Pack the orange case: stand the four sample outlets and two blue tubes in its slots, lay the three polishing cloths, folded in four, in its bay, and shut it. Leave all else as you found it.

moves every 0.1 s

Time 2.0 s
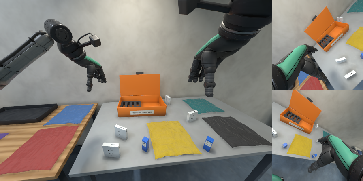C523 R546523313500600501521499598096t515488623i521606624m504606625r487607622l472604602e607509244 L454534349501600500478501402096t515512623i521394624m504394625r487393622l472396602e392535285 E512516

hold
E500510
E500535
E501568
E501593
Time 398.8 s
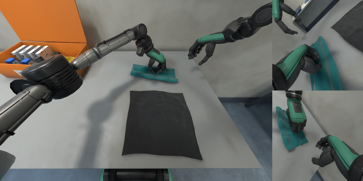C554 R572565345500600500458500591042t515518624i521575625m504575625r487575621l472578609e620536250 L528587347502600500401502510017t516466623i521436624m504433624r487436622l472434610e446543293 E500538

Lt500504501i500498501r500501500l500501500
Lt500507501i500495501m500498501r500496500l500496500
Lt499510501i500492501m500495501r500492500l500492500
Lt499511501r500491500l500491500
Lt499511502i500491502m500494501
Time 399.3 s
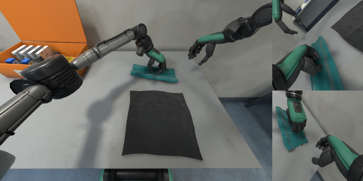C554 R572565345500600500458500591042t515518624i521575625m504575625r487575621l472578609e620536251 L528587347502600500401502510025t515472623i521434624m504431624r487430622l472428610e446543293 E500538

Lt500510502i501491502
L500504500t500509502i501491502m500495502
Lt500509501i501490501m500496501
Lt500507501i500493501m500499501r500502500l500502500
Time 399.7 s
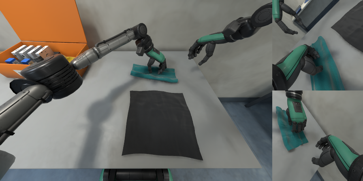C554 R572565345500600500458500591042t515518624i521575625m504575625r487575621l472578609e620536251 L528587347502600500401502510033t515477624i521430625m504428625r487427622l472425610e446543293 E500538

Li500494501
L500504500t500501500i500497500r500505500l500504500
Lt501487497i500505499m500503499r500505500l500505500
Lt502474492i500512497m500506498
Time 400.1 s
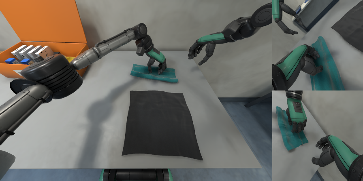C554 R572565345500600500458500591042t515518624i521575625m504575625r487575621l472578609e620536250 L528587347502600500401502510030t515475624i521430625m504429625r487432622l472429610e446543293 E500538

Lt503467487i499517495m500509497
Lt503476490i499514496m500508498r500502500l500503500
Lt501489495m500506499r500504500l500504500
L499502499t501497500i500506500m500503501r500505500l500505500
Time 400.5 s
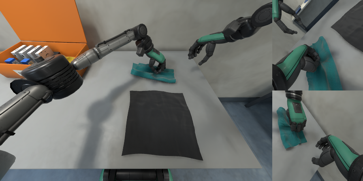C554 R572564345500600500458500591042t515518624i521575625m504575625r487575621l472578609e620536250 L528588347501600500401501510000t517449616i520442622m504439622r487435622l472433610e446543293 E500538

L499503500t500503503i500503501r500505500l500504500
Lt500507504i500501501m500499501r500504500l500504500
L499504500t500507504m500500501r500504500l500504500
Lt500507503i500500501m500499501r500502500l500502500
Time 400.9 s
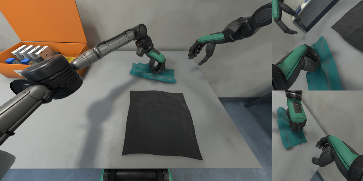C554 R572565345500600500458500591042t515518624i521575625m504575625r487575621l472578609e620536250 L528588347502600500401502510000t516455620i520443623m504439623r487441622l472439610e446543293 E500538

Lt500509503i500497501m500498501r500498500l500498500
Lt499510503i501495502m500498502r500496500l500496500
Lt499510503
Lt499505502i501495502m500497502r500502500l500502500
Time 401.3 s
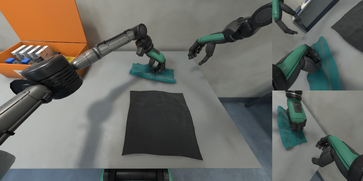C554 R572565345500600500458500591042t515518624i521575625m504575625r487575621l472578609e620536250 L528587347502600500401502510007t515463623i521442624m504440624r487438622l472436610e446543293 E500538

Lt501493498i500501500m499500500r500504500l500504500
Lt502483494i499507498m500503499
L499504500t503479492i499509497m500505499r500502500l500502499
Lt503479490i500511496m500506498
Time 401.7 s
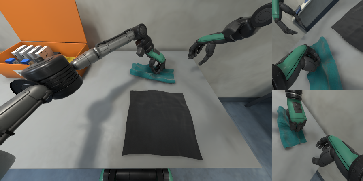C554 R572565345500600500458500591042t515518624i521575625m504575625r487575621l472578609e620536250 L528588346502600500401502511000t516453620i520444623m504442623r487442622l472440609e446543293 E500538

Lt503481490i500512495m500505498r500502500l500502500
L499504500t503481490i499513495m500504498r500502500l500502500
Li499514495m501504499r500502500l500502500
Lt504482490r500502500l500502500
Lt504482490i499515494m500504499r500502500l500502500
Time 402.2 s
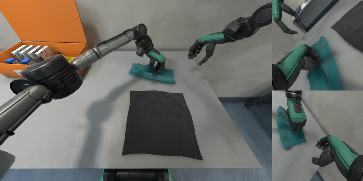C554 R572565345500600500458500591042t515518624i521575625m504575625r487575621l472578609e620536250 L528587347502600500401502510000t515449619i522445624m505446623r487445622l472443609e446543293 E500538

Lt504481490r500502500
Lm500504498
L499504501500500500500i499515494m501505498l500501500
Lt505481489i499516494r500501500
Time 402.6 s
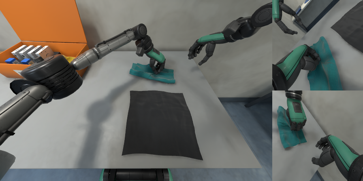C554 R572564345500600500458500591042t515518624i521575625m504575625r487575621l472578609e620536251 L528587347502600500401502511000t514449619i521444624m504446623r487446622l472445609e446544293 E500538

Ll500501500
Lm500505498r500501500
Lt505480489i500517493l500501500
Lr500501500
Lm500506498
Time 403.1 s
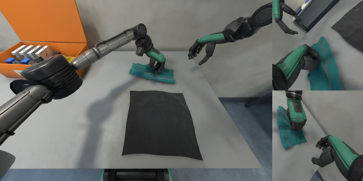C554 R572565345500600500458500591042t515518624i521575625m504575625r487575621l472578609e620536250 L528587347502600500401502510000t515449620i522445624m504447624r487448622l472446609e445544293 E500538

Lr500501500l500501500
L500500500500500500500
L499501500t503487493i498512495m501503498r500499500l500499500
L499502499500500501500t501503501i498504498m500498500r500496500l500496500
L499500499t500514504i498498500m500495501r500494500l500494500
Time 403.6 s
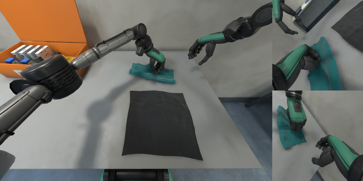C554 R572565345500600500458500591042t515518624i521575625m504575625r487575621l472578609e620536250 L528587346502600500401502510000t515451621i522445625m504446624r487446622l472444609e445544293 E500538

L499498499t500515504i499497501m500495502r500494500l500494500
L500495500t500512503i499495501m500495501r500495500l500495500
L500492500t500507502i500495501m500496501l500496500
L500490500t500507501i500494500m500494500r500495500l500495500
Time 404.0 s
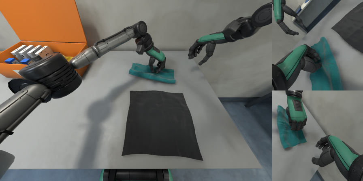C554 R572565345500600500458500591042t515518624i521575625m504575625r487575621l472578609e620536250 L527585346502600500401502510011t515466624i521439626m504440625r487440622l472437609e445543293 E500538

L499490500t500503500i500498500m500498500r500498500l500498500
L499491500t500507500i500494500m500494500r500493500l500494500
L498492500t500502500i500499500m500499500r500498500l500498500
L498492500t500507500i500494500m500494500r500493500l500493500
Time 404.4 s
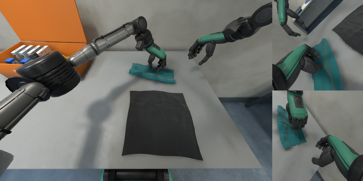C554 R572565345500600500458500591042t515518624i521575625m504575625r487575621l472578609e620536250 L527582346501600500401501511021t515471625i521435626m504435625r487435622l472433609e445541293 E500538

L498492500500501500500t500502500i500499500m500498500r500498500l500498500
L497494500500502500500t501507500i500493500m500493500r500493500l500494500
L496496501500503500500t501501500i500499500m500498500r500499500l500499500
L495498502500503500500t500506500i500494500m500494500r500494500l500494500
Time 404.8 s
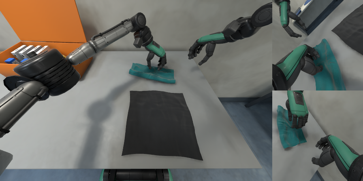C554 R572565345500600500458500591042t515518624i521575625m504575625r487575621l472578609e620536250 L526579347502600500401502513031t515476625i521430626m504430625r487429622l472428609e445540293 E500538

L495498502500503500500t500502500i500499500m500499500r500499500l500498500
L495498502500504500500t500507500i500493500m500494500r500494500l500493500
L496498502499504500500t500502500i500499500m500499500r500499500l500499500
L496498502499504500500t500506500i500494500m500494500r500494500l500494500
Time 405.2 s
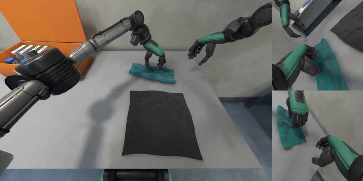C554 R572565345500600500458500591042t515518624i521575625m504575625r487575621l472578609e620536250 L524579348502600499402502519041t515481625i521425626m504426625r487425622l472423609e446539293 E500538

L496498501500503500500t500501500i500499500m500498500r500499500l500499500
L495498502500503499500t500506500i500493500m500493500r500493500l501494500
L495498502500502500500t500501500i500499500m500499500r500499500l500499500
L497498501500502500500t500506500i500494500m500495500r500494500l501496500
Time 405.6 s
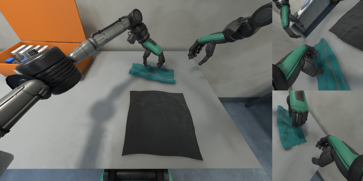C554 R572565345500600500458500591042t515518624i521575625m504575625r487575621l472578609e620536250 L522578349502600499402502522050t515485625i521421626m504420625r487420622l472418609e447539293 E500538

L499499500l500496500
hold
hold
Lm500499500
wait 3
L500501500
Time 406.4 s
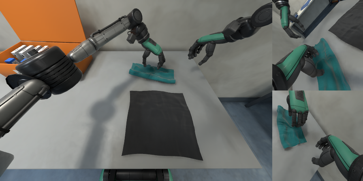C554 R572565345500600500458500591042t515518624i521575625m504575625r487575621l472578609e620536250 L522578349502600499403502523058t515490625i521417626m504417625r487416622l472414609e447539293 E500538

L500502499
L500504498
L500506498
L501507498
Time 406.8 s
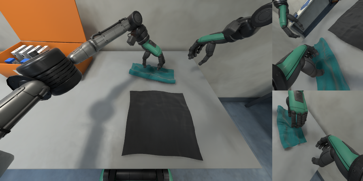C554 R572565345500600500458500591042t515518624i521575625m504575625r487575621l472578609e620536250 L522580348502600499403502523058t515490625i521417626m504417625r487416622l472414609e447540293 E500538

L501507498
L501507498500501499500
L500507498
L500505498
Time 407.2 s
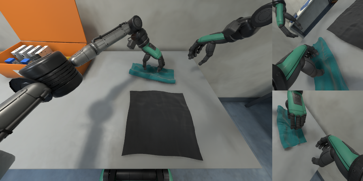C554 R572565345500600500458500591042t515518624i521575625m504575625r487575621l472578609e620536250 L522583348503600499403503524058t515490625i521417626m504417625r487416622l472414609e446542293 E500538

L500503499
L501502499
hold
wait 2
L500500500
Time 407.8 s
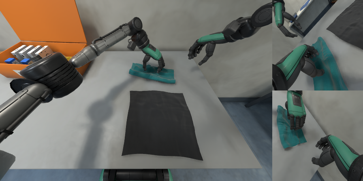C554 R572565345500600500458500591042t515518624i521575625m504575625r487575621l472578609e620536250 L523584347503600499403503524058t515490625i521417626m504417625r487416622l472414609e446542293 E500538

L500502500
L500504500
L500505500
L500505500
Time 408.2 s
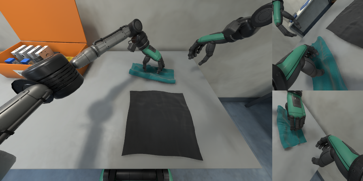C554 R572565345500600500458500591042t515518624i521575625m504575625r487575621l472578609e620536250 L523586347503600499403503524058t515490625i521417626m504417625r487416622l472414609e446543293 E500538

L500505499
L500505499
L499504500
L500504500
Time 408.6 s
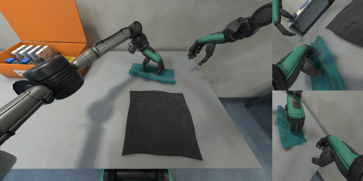C554 R572565345500600500458500591042t515518624i521575625m504575625r487575621l472578609e620536250 L523587347503600499403503524058t515490625i521417626m504417625r487416622l472414609e446544292 E500538

L500505500
hold
L499505500
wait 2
Lr501502500l500502500
Lt501491500i500504500m500502500r501506500l500506500
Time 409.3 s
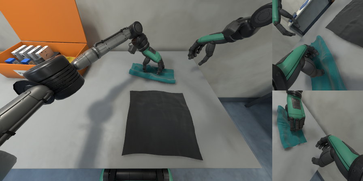C554 R572565345500600500458500591042t515518624i521575625m504575625r487575621l472578609e620536251 L523587347503600500403503524058t515490624i521417626m504417625r487416622l472414609e447544293 E500538

Lt501483498i500508499m500504499
Lt502477497i500511499m500506499
Li500510499m500507499r500504500l500504500
Lt501493499m500506500r500506500l500506500
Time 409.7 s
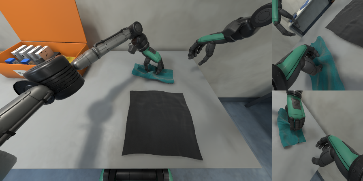C554 R572565345500600500458500591042t515518624i521575625m504575625r487575621l472578609e620536250 L523587347503600499403504524031t516470622i521425625m504423624r488423622l472420609e446544293 E500538

Lt499501501r500506500l500507500
L498505500t499506501i500501500m500501500r500502500l500502500
Lt499512502i500496501m500496501r500496500l500496500
Lt499515502i500493501m500494501r500492500l500492500
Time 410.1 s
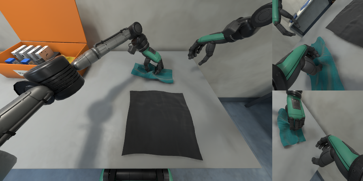C554 R572565345500600500458500591042t515518624i521575625m504575625r487575621l472578609e620536251 L523587347504600499403504523031t515473623i521427625m504425624r488426622l472425609e446544293 E500538

Lt499515502i500493501l500493500
Lt500513501i500493500m500496500
Lt500512501
Lt501511500i500497500
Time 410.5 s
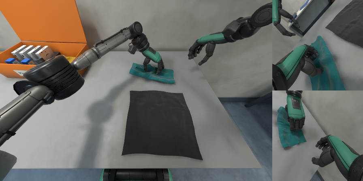C554 R572565345500600500458500591042t515518624i521575625m504575625r487575621l472578609e620536251 L523587347503600500403503524049t514483624i521419625m504420625r488420622l472418609e446544293 E500538

L498505501i500500501m500501500r500501500l500501500
Lt501502500m500500501r500502500
Lt501488500i500505500m500502500r500504500l500504500
Lt502474496i500511498m500505499
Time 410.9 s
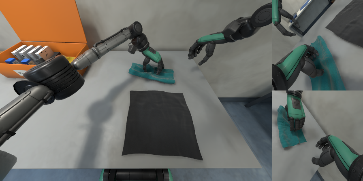C554 R572565345500600500458500591042t515518624i521575625m504575625r487575621l472578609e620536251 L523587347504600500403504524053t515487624i521419626m504420625r488422622l472419609e447544293 E500538

Lt503464491i499517497m500508498
Lt503474493i500514498m500508499r500504500l500504500
Lt501491498i500508499r500505500l500505500
L499504500t499506503i500500501m500501501r500503500l500503500
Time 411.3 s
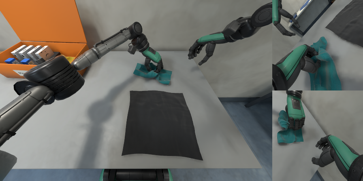C554 R572565345500600500458500591042t515518624i521575625m504575625r487575621l472578609e620536250 L523588347504600499403504524008t517455618i521435623m504429624r488427622l472425609e446544292 E500538

Lt498519506i500492502m500496501r500498500l500498500
Lt498525506i500489502m500493502r500495500l500495500
Lt499521504i500488502r500495500l500495500
Lt499517502i501489501m500495501
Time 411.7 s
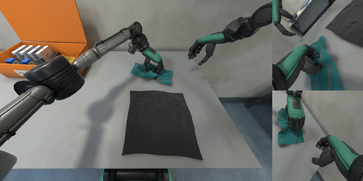C554 R572564345500600500458500591042t515518624i521575625m504575625r487575621l472578609e620536251 L523587347504600499403504524034t515474623i521426625m504424625r488423622l472421609e447544293 E500538

Lt500515501i501493500m500496500
Lt500513501
Li500499500m501500500r500501500l500501500
Lt500501500m501500500r500503500
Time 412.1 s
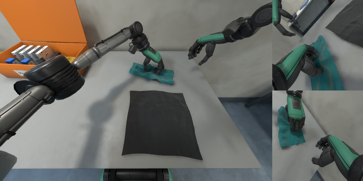C554 R572565345500600500458500591042t515518624i521575625m504575625r487575621l472578609e620536251 L523587347503600500403503524050t515484624i522419625m504421625r488422622l472420609e447544293 E500538

Lt501485498i499507499m500504499l500503500
Lt502472494i499514499m500507499
L498505500t504464489i499518497m500509498
Lt503475491i500515497m500509498r500504500l500504500
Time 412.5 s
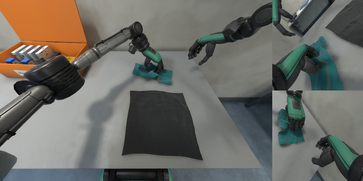C554 R572565345500600500458500591042t515518624i521575625m504575625r487575621l472578609e620536250 L523587347503600500403503524015t516460619i520431624m504428624r488425622l472423609e447544293 E500538

Lt501490497i500509498m500506499r500506500l500506500
L499504500t499505503i500501500m500502500r500504500l500504500
Lt498519507i500495502m500496502r500499500l500499500
Lt498527508i500490503m500494503r500496500l500496500
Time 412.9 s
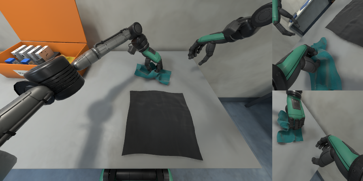C554 R572564345500600500458500591042t515518624i521575625m504575625r487575621l472578609e620536250 L523588347504600499403504524008t516457619i521436623m504433623r488430622l472428609e446544292 E500538

Lt499523506i500489503m500493503
Lt499515503i501489502m499494502
Lt500512502i501492501m499495501
Lt500511501
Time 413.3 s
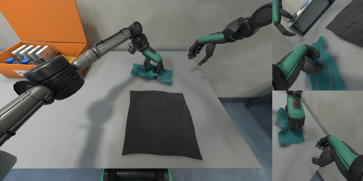C554 R572565345500600500458500591042t515518624i521575625m504575625r487575621l472578609e620536251 L523587347504600500403504524035t515475624i521425626m504426626r488426622l472424609e446544293 E500538

Lt500510501
L498506501t500509500i500499500m500499500
Lt500503501i500502500m500502500r500501500l500501500
Lt501493499i500505499m500503499r500505500l500504500
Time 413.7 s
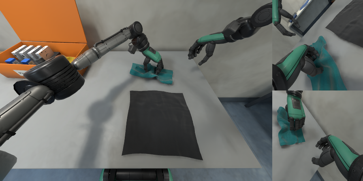C554 R572565345500600500458500591042t515518624i521575625m504575625r487575621l472578609e620536251 L523587347503600500403503524042t515481624i521424626m504425626r488426622l472424609e447544293 E500538

Lt502480496i499511498m501506498
L499505500t503469491i499515496m501508497
Lt503472491i499514497m500508498r500502500l500502500
L499504500t501488497i500508499r500503500l500504500
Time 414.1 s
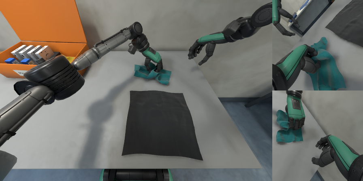C554 R572565345500600500458500591042t515518624i521575625m504575625r487575621l472578609e620536250 L523588347503600499403503524003t517454617i520438622m504433623r488431622l472428609e447544292 E500538

Lt499503503i500502501m500502501r500505500l500506500
L499504500t499507504i500500501r500505500l500506500
L499505500t499508503i500499501m500501501r500505500l500505500
L499506500t499507502m500501501
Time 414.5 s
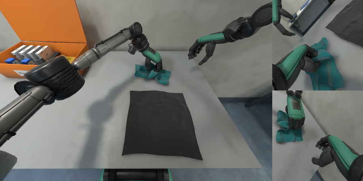C554 R572564345500600500458500591042t515518624i521575625m504575625r487575621l472578609e620536250 L523588347504600499403504524006t516459621i520440623m504436623r488437622l472435610e447544293 E500538

Lt499505502i500497501m500500501l500502500
Lt500506502i500496502m500498501r499499500l500499500
Lt500511503i501493502m500495502r499494500l500494500
Lt499514503i501491502m500494502r500492500l500491500
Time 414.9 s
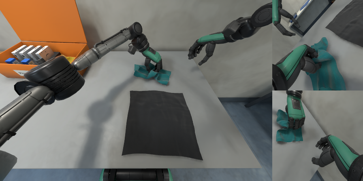C554 R572565345500600500458500591042t515518624i521575625m504575625r487575621l472578609e620536251 L523588348504600500403504524011t516463622i521439624m504436624r487436622l472435610e447544293 E500538

L499506500t499514502i501490501m500494501r500493500
L499506500t499514502i500492501m500495501
Lt500513502i500494501m500496501
L498506501t500513502i500496501m500497501
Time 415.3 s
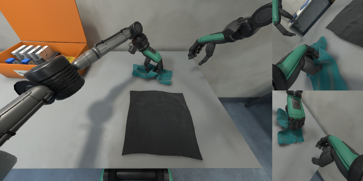C554 R572565345500600500458500591042t515518624i521575625m504575625r487575621l472578609e620536251 L523587347503600500403503524029t515474624i521429625m504430625r487430622l472428610e447544293 E500538

Lt500506501i500500501m500500501r500501500l500501500
L498506500t500501501i499500500m500501500r500503500l500502500
L498506500t501492499i500504499m500503499r500505500l500505500
Lt502484496i500508498m500504498
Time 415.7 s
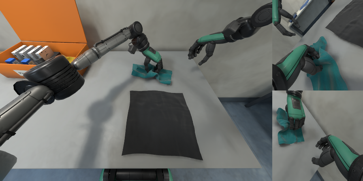C554 R572565345500600500458500591042t515518624i521575625m504575625r487575621l472578609e620536251 L523587347503600500403503524027t515473624i521431625m504431625r487433622l472431610e447544293 E500538

Lt502479494i500510497m500506498
Lt502482494i500509498m500505499r500501500
Lt501487495i500508498m500505499r500502500l500502500
Lt501494499i500505500m500503500r500503500l500503500
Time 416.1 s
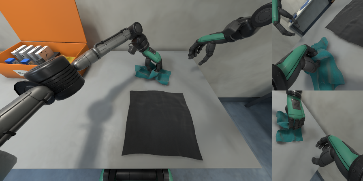C554 R572564345500600500458500591042t515518624i521575625m504575625r487575621l472578609e620536250 L523588347504600499403504524001t516454619i521439623m504437623r487436622l472434610e446544292 E500538

L498504500t500500501i500502500r500503500l500503500
L498505500t500504502i500500501m500500501r500503500l500503500
Lt499505502r500503500l500503500
Lt499507502i500498501m500499501
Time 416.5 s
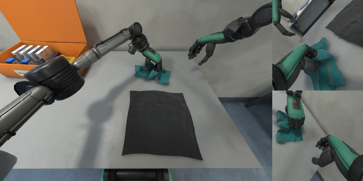C554 R572564345500600500458500591042t515518624i521575625m504575625r487575621l472578609e620536250 L523588347504600499403504524004t516458621i521440623m504438624r487439622l472437610e446544293 E500538

Lt499506502m500499501
L499506500t500506502i500497501r500499500l500499500
Lt500507502m500498501r500497500l500497500
Lt500509503i500496502r500496500l500496500
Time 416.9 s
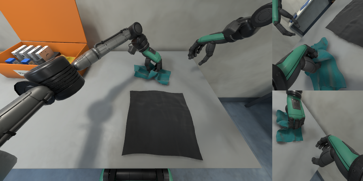C554 R572565345500600500458500591042t515518624i521575625m504575625r487575621l472578609e620536251 L523588347504600500403504523008t515462622i521440623m504438624r487439622l472437610e447545293 E500538

Lt500507503i500497502m500499502r500498500l500498500
Lt500502501i500497501m500499501r500503500l500502500
L498506501t501493498i500502499m500502499l500504500
Lt501491497i500503499m500503499r500504500l500504500
